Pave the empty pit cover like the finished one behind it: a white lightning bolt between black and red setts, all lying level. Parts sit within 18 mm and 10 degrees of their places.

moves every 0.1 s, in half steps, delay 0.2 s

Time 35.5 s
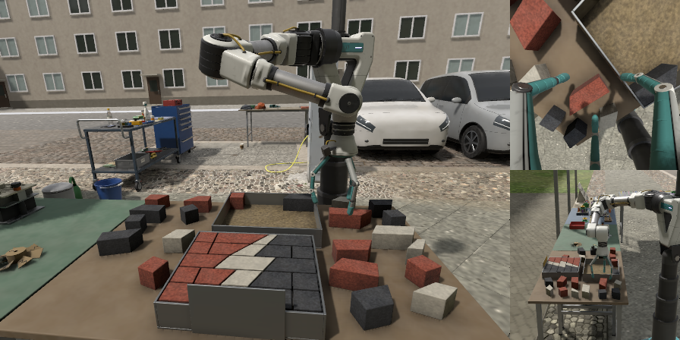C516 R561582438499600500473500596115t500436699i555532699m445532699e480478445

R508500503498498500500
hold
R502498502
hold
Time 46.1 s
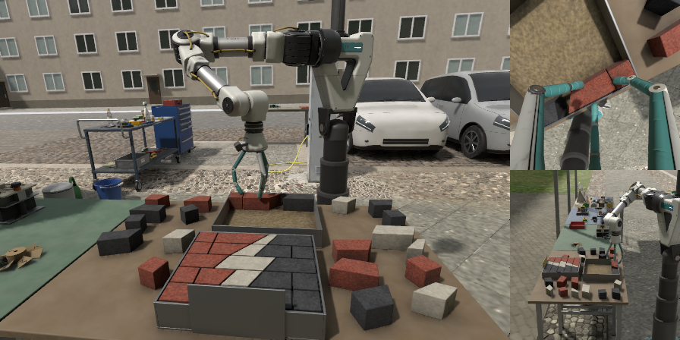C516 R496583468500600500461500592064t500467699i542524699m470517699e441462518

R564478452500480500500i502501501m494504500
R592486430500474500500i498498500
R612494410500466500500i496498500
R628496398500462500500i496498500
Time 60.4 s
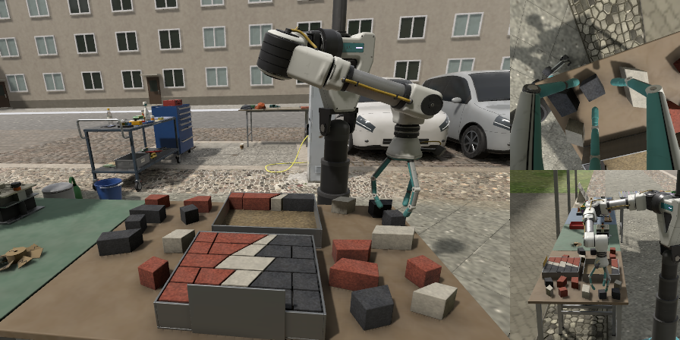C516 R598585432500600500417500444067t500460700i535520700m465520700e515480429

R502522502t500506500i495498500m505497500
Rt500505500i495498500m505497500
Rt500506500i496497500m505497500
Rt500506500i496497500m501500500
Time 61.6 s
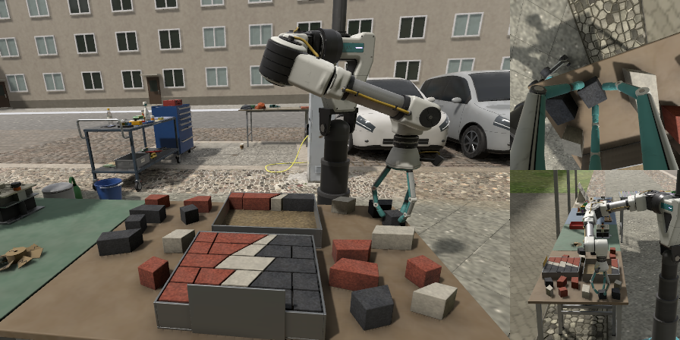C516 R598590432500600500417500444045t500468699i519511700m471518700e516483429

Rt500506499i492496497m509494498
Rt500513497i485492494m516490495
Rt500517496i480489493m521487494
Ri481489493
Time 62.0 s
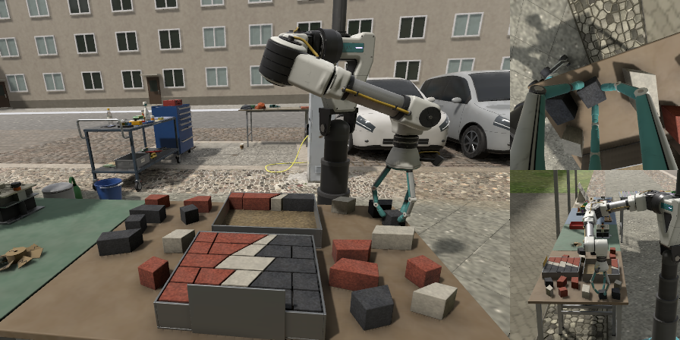C516 R598590432500600500417500444042t500469699i517510699m472516700e516483429

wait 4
R500496504
hold
hold
hold
R500492502
R500486502
R500472502
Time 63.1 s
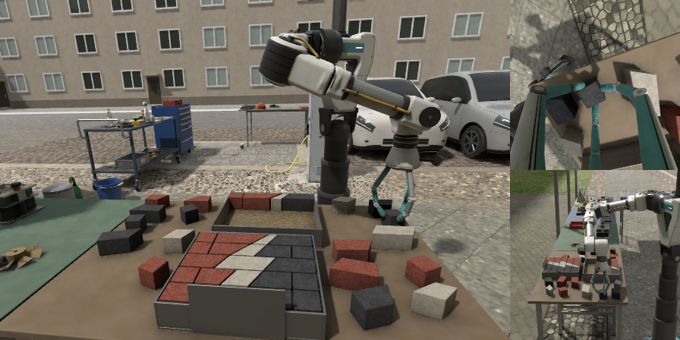C516 R598590432500600500417500444039t500470699i515509699m473516699e516483429

R502458502
R500432504i483491494m520487494
R494410505
R475406510500502500500e458444504
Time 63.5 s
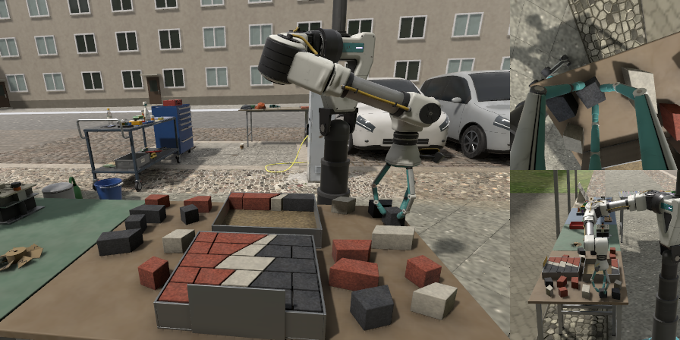C516 R598587432500600500417500444039t500470699i515508699m473516699e515482429

R447420517500504500500e435450514
R408448526500508500500
R375472535500512502500
R347486542500514502500m519486494
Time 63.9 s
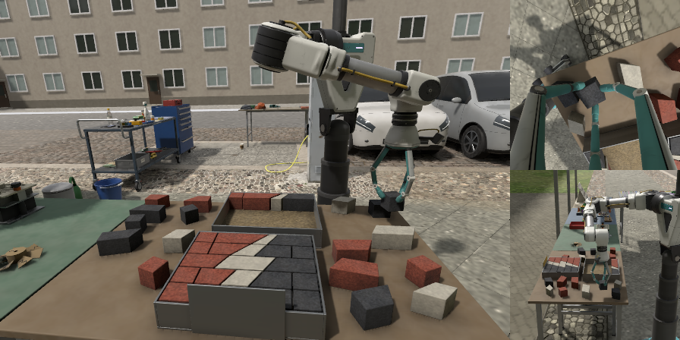C516 R593573434501600499417500445039t500470699i514508699m473516699e506473431

R331494545502516502500
R326498548502516500500
R326500548500516500500
R337504547500516502500e350486638
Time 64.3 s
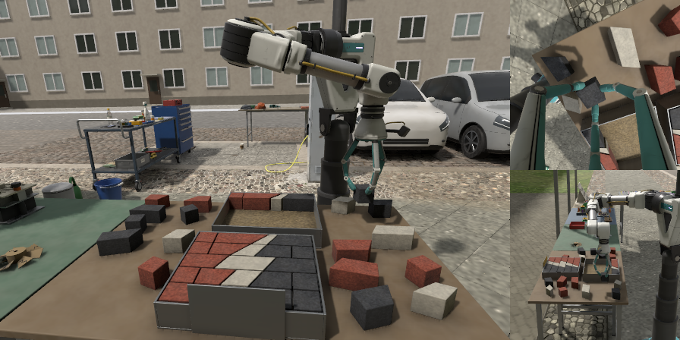C516 R573571438500600499413500450039t500470699i514508699m473516699e488471439

R355506543500514502500
R391506534500510502500
R426504523500506502500
R459500514500504502500
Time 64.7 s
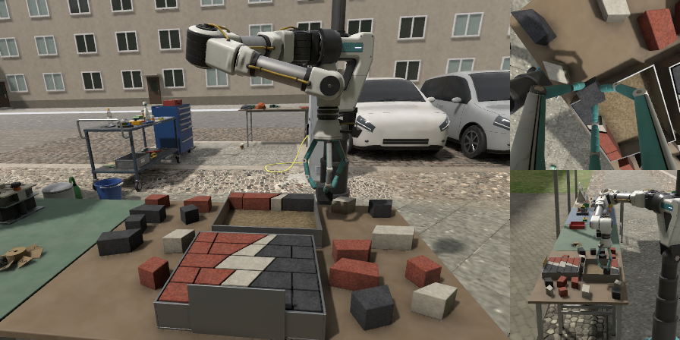C516 R546572445501600499409500458039t500470699i514509699m473516699e464469459

R483498508
hold
hold
hold
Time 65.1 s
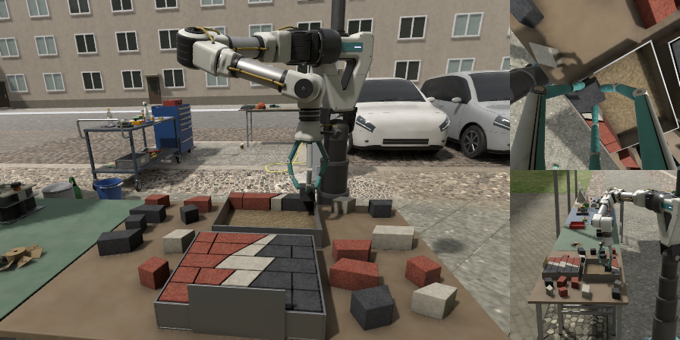C516 R536573448500600499408500461039t500470699i514509699m473516699e456469470

R502502502
R502510502
R502524502502500500500
R502534504
R504540504
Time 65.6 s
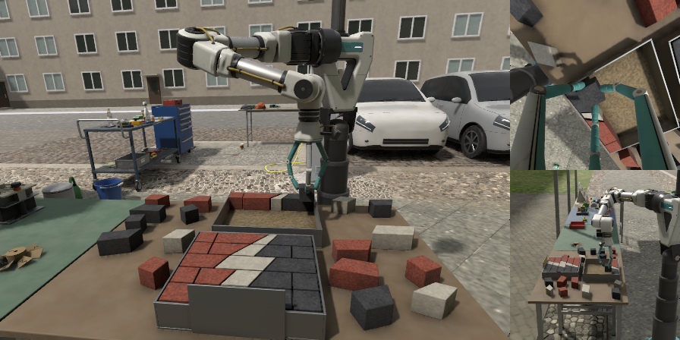C516 R536574448500600500408500461039t500470699i514509699m473516699e456469469

R505540506
R507534507
R509526511
Ri485491494m520486494
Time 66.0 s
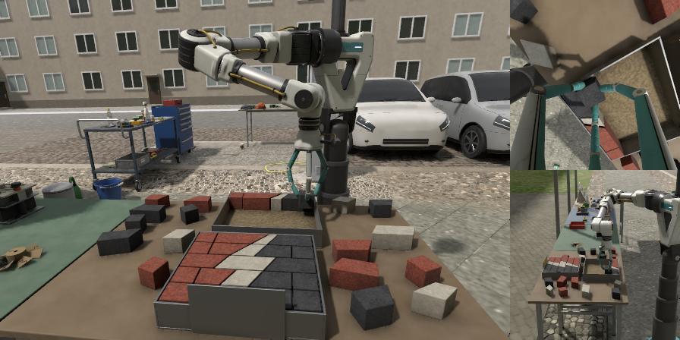C516 R536579448500600500408500461039t500470699i514509699m473516699e458471467

hold
hold
R502498504
hold
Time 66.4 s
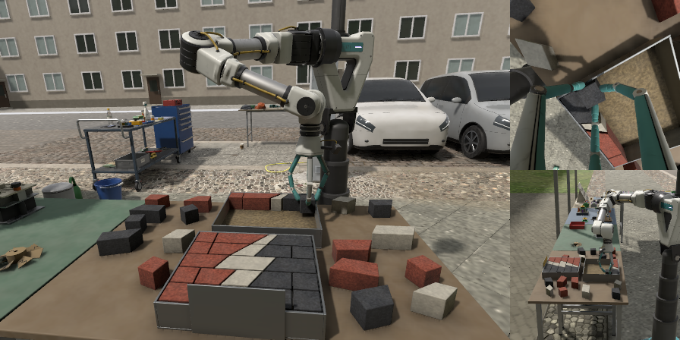C516 R537583449500600500408500461039t500470699i514508699m473516699e459472466

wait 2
Rt500511498i488493496m515489496
Rt500504499i496498499m505496499
R502496502500498500500t500499500i501500500m499500500
Rt500499500i501500500m499501500
Rt500498500i502501500m499501500
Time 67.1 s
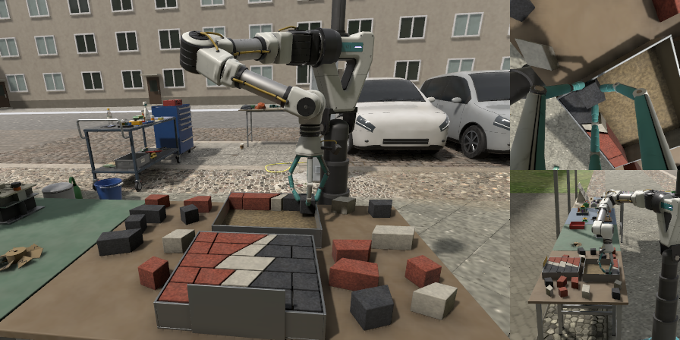C516 R537583449500600500408500461041t500469699i515509699m472517700e459472466

Rt500497500i502502500m498501500
R500492504t500491500i513508500m493504500
R502484504t500487501i520511501m490506500
R514476505498492500500t500491501i518510500m493504500
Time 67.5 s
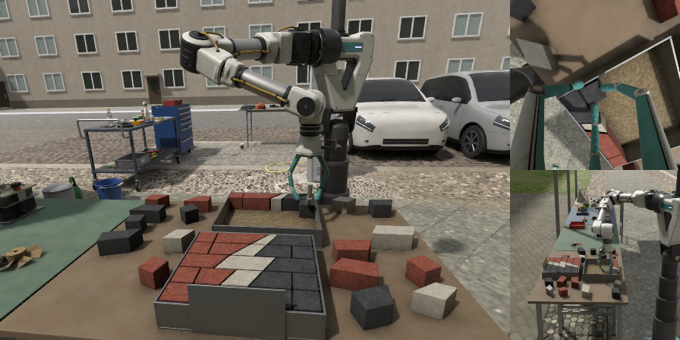C516 R537583449500600500408500460046t500467699i517510699m470518700e459472466

R531470505498480500500t500497500m497501500
R561474507500456500500t500501500e536494453
R589482508500432500500m501499500
R619490511500410502500
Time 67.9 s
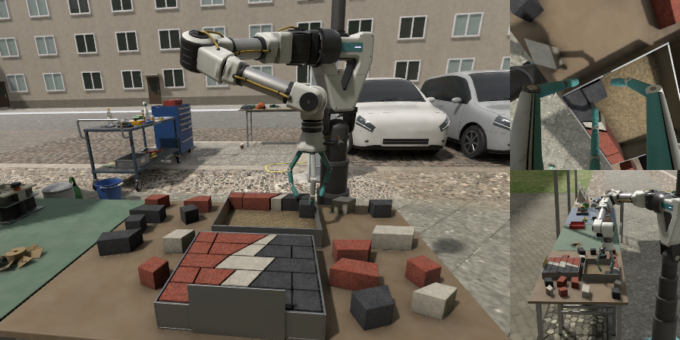C516 R541579449500600500412500452073t500457699i537521699m462522700e461472463

R640494514500394502500
R652496517500384500500
R658498516500380500500e655506394
R658502518500380498500e660500407
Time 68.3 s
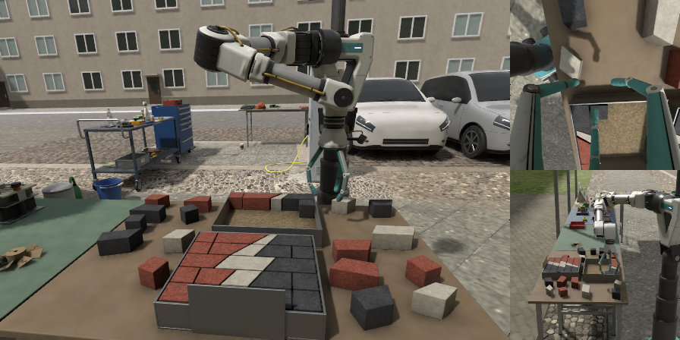C516 R561578451499600500449500414073t500457700i537522699m463521700e479473445

R656506516500382500500
R646514515500390498500
R630520515500400498500
R600522513500422498500
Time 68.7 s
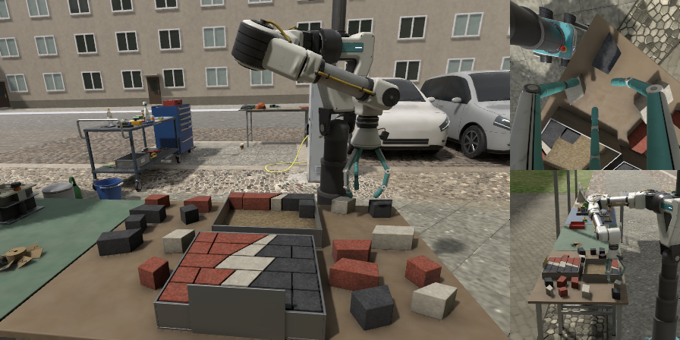C516 R582579453499600500504500400073t500457700i537522699m463521700e500473433

R569518510500446498500
R541510506500470498500
hold
R506500503498494500500
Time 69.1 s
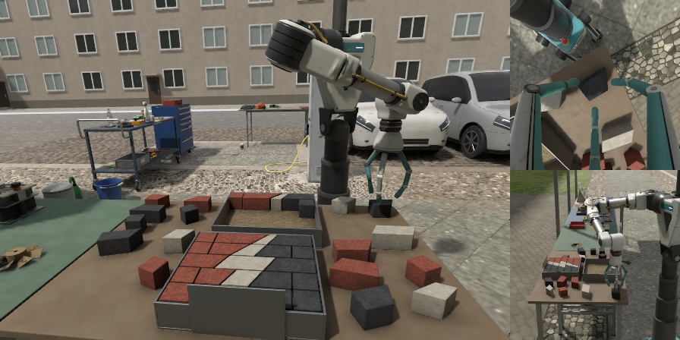C516 R598583454500600500544500410073t500457700i537522699m463521700e520475428

R502498502
hold
R502498502500500500500
hold
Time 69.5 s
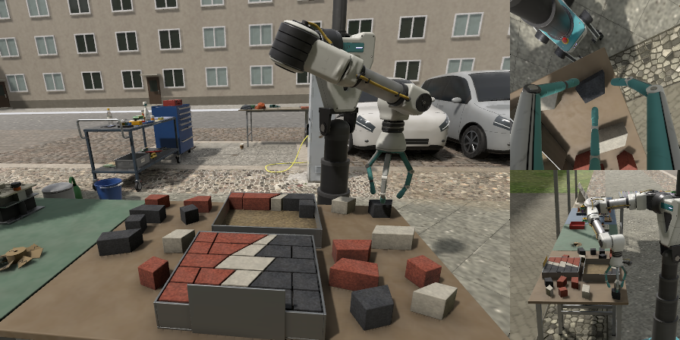C516 R599583454500600500548500412073t500457700i537522699m463521700e523476427

hold
R500516504t500505500i496497500m505498500
R500534504500502500500
R501542506t500505500m505497500
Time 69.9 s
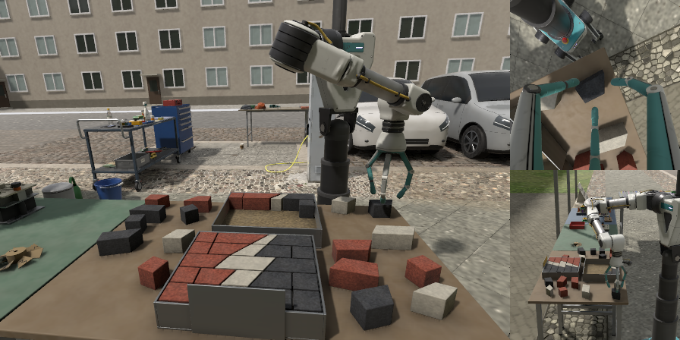C516 R599583454500600500548500412073t500457700i537522699m463521700e523476427

R500536504t500505500i496498500m504497500
R500522504t500505500i496498500m504497500
Rt500505500i496498500m505497500
Rt500505500i496498500m505497500
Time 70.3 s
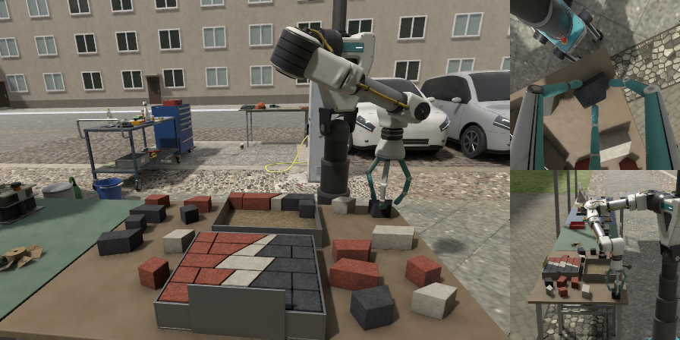C516 R599589455500600500547500412058t500465700i531518699m470517700e523480428

Rt500505500i496498500m500500499
Rt500501500i496498500m499500500
Ri500500501
Rt500509498i491494498m513492498
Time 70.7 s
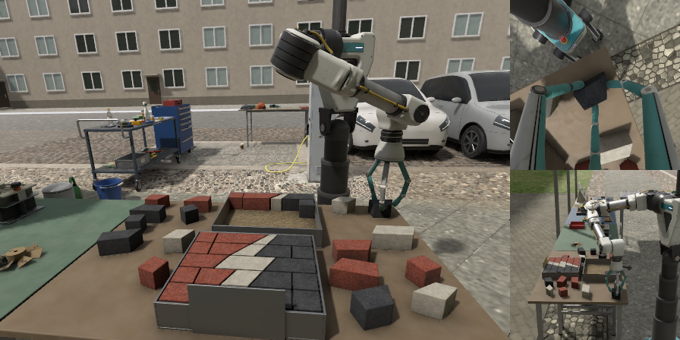C516 R599590455500600500547500412052t500469700i527516700m470517700e523480428

Rt500518495i480488494m523486494
Rt500525492i471483489m531482489
Rm528482490
hold
Rt500522494i474484491m526479490
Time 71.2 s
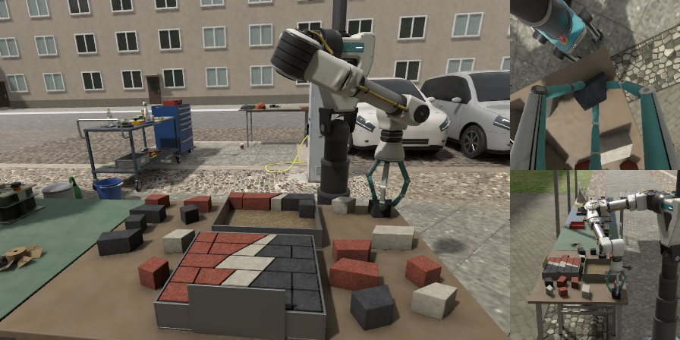C516 R599590455500600500547500412046t500472699i525515699m475517699e524480428

R502494502
R502490502
R502480502
R500466502
R500444502
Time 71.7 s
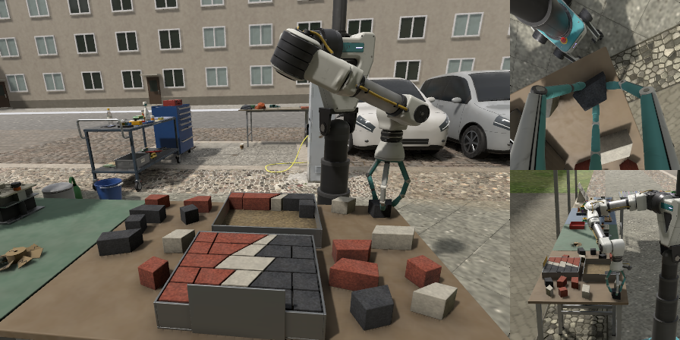C516 R599590455500600500547500412046t500472699i524515699m474517699e523480428

R498416502500502500500m526478489
R492404501500512500500
R480410498500526500500
R457434496500550502500e437462510
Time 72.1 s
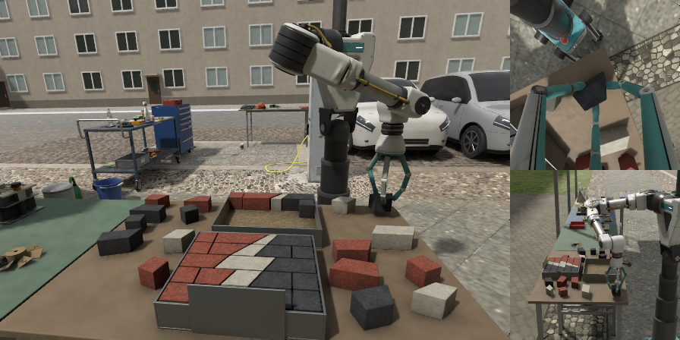C516 R599581454500600500546500411046t500471699i524515699m474517699e521474427

R437462490500576500500e415480520
R417480487500598500500e396488529
R404492486500614500500
R399496489500620502500
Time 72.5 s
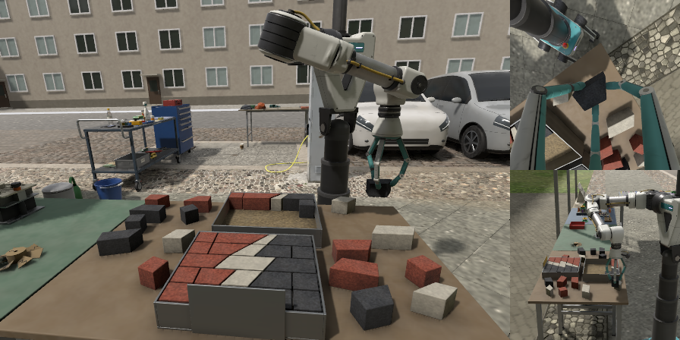C516 R592571453500600500520500402046t500471699i524515699m474516699e510469429

R397498489500624502500
R395498491500626502500t500522494i476484491m526477489
R395496493500626502500e378502571
R393494495500626502500e379496579
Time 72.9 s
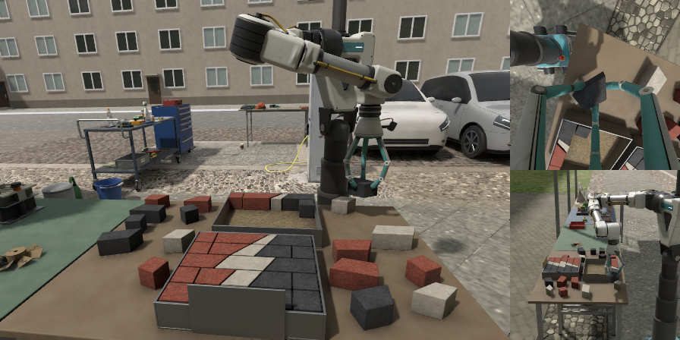C516 R576571450500600500456500410046t500471699i524515699m474516699e491471437

R395496497500626500500e381496589
R396496499500626500500e388496596
R396496501500626502500
R394496503500626502500i477484492
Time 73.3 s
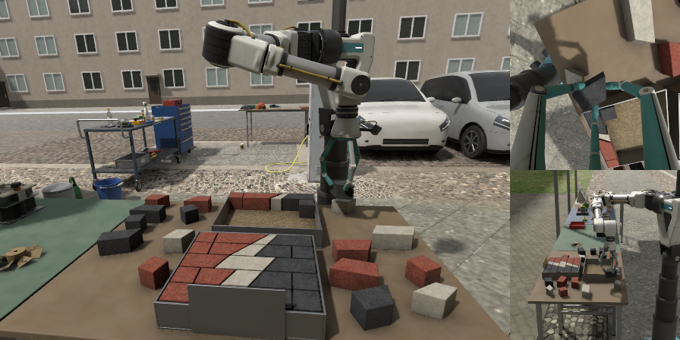C516 R561571449500600500413500451046t500471699i524515699m473515699e477470446

R394496505500626502500
R394496507500626502500
R395498511500626502500
R399500511500622500500
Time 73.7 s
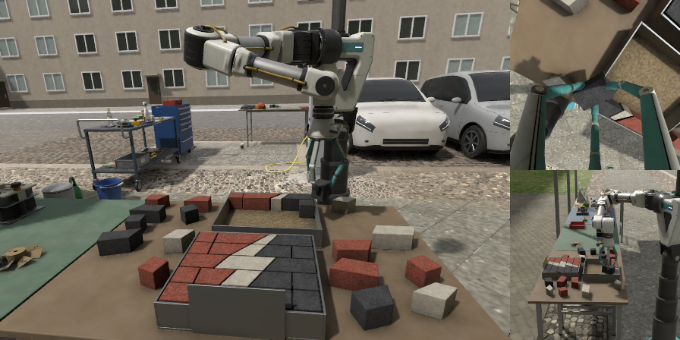C516 R542571449500600500403500526046t500471699i524514699m473515699e458470467

R407504512498612500500i478483492
R425504511498594500500
R445504509500568502500
R466500505500544502500
